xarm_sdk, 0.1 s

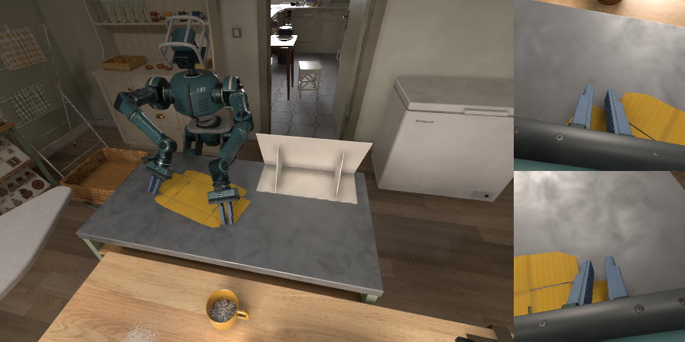R 616 -71 857, 50 -35 -79, -41 -90 14, 18. L 770 290 859, 62 19 -76, 0 -97 -24, 17. Base. Camera 1360 479 1595, -77 -9 -63, -9 100 -4
right.set_servo_cartesian([616.0, -70.6, 857.4, 170.2, -36.6, -18.7])
right.set_gripper_position(137)
left.set_servo_cartesian([770.3, 290.3, 859.1, -162.5, -37.3, -10.6])
left.set_gripper_position(132)
base.move(0.0, 0.0, 0.0)

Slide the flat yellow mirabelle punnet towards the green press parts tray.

right.set_servo_cartesian([611.2, -61.8, 852.6, 170.2, -34.7, -17.5])
right.set_gripper_position(143)
left.set_servo_cartesian([753.2, 285.2, 853.8, -163.0, -35.2, -10.5])
left.set_gripper_position(136)
base.move(-0.2, 0.0, 0.0)
